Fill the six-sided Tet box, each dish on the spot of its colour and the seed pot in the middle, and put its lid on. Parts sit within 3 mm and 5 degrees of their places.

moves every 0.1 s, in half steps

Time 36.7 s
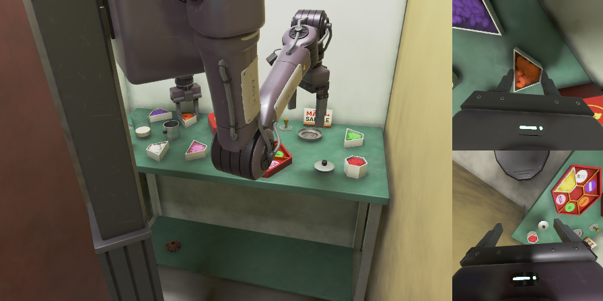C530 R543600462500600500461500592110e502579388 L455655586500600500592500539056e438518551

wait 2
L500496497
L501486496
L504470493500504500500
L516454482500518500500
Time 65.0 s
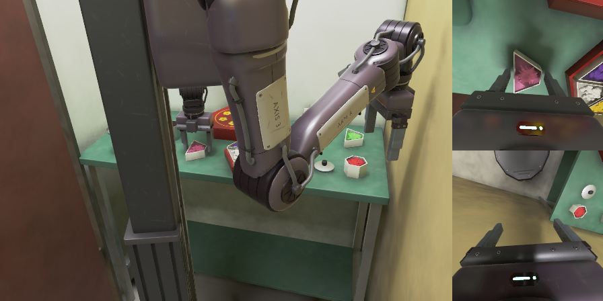C530 R575600423500600500496500600110e511579368 L468655522500600501597500478071e493517544

hold
hold
hold
L499496499
L500488497500498500500
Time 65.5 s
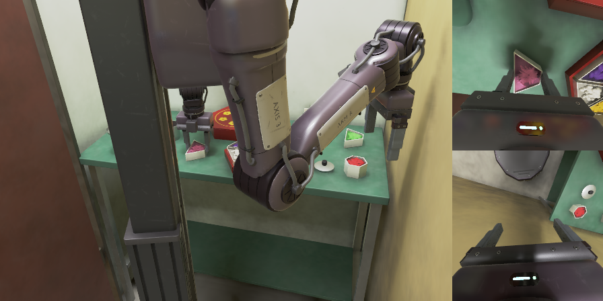C530 R575600423500600500496500600110e511579368 L468655522500600501597500478056e493517544

L504474496500494500500
L514462492499480499500
L527454487500462500500
L544456479500442500500
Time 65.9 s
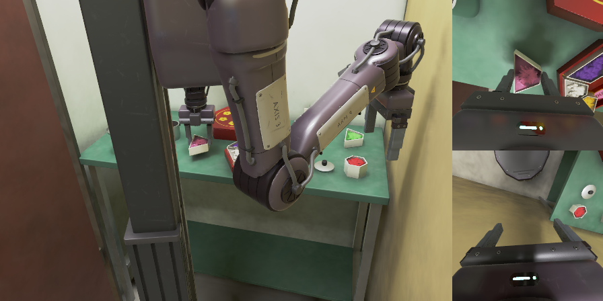C530 R575600423500600500496500600110e511579368 L471647521500600500600500493056e491509545

L558462474500426500500
L567474471500418500500
L571484469500414500500
L570494471501412499500
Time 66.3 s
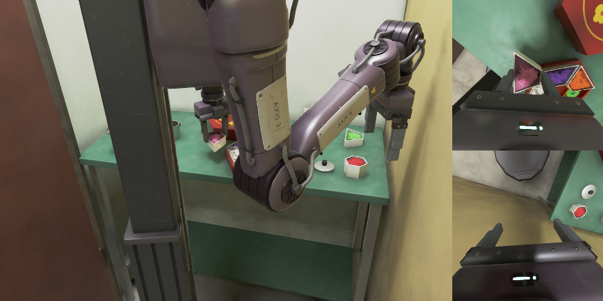C530 R575600423500600500496500600110e511579368 L486642515500600500586500551056e490502545

L570498471501410499500
L570498468499410499500
L571498469499412499500
L571498469500412500500
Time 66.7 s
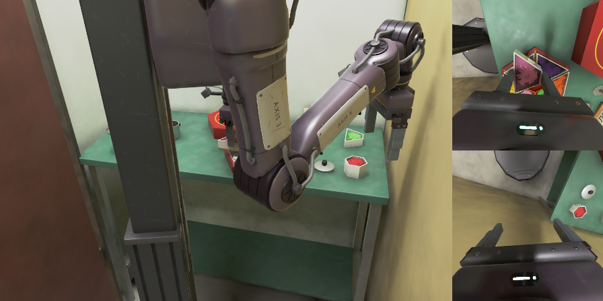C530 R575600423500600500496500600110e511579368 L501641509500600500535500594056e491504545

L570500471500410500500
L570502471500410500500
L568504469500412500500
L562504472500420500500
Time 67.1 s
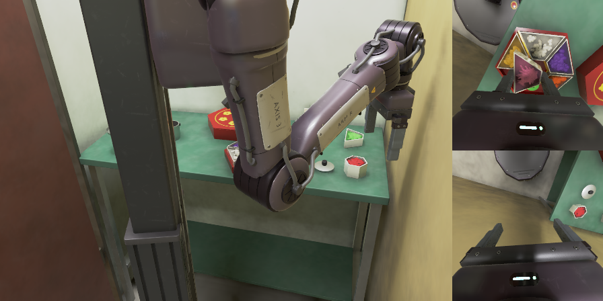C530 R575600423500600500496500600110e511579368 L517642503500600500469500595056e496512545

L555504476500430500500
L538504482500448500500
L524502487501466499500
L510500493501482499500
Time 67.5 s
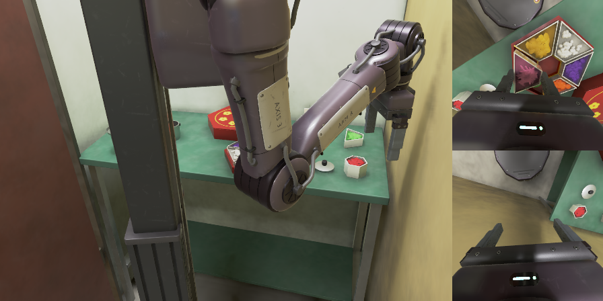C530 R575600423500600500496500600110e511579368 L527643499500600500434500575056e501517544

hold
hold
hold
L496508496e510504499
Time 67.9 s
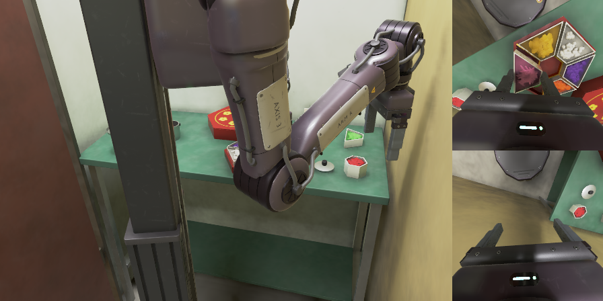C530 R575600423500600500496500600110e511579368 L527644499500600501432500574056e501518544

L497518494e514512497
L499524496e516516496
L497526497
L499522499
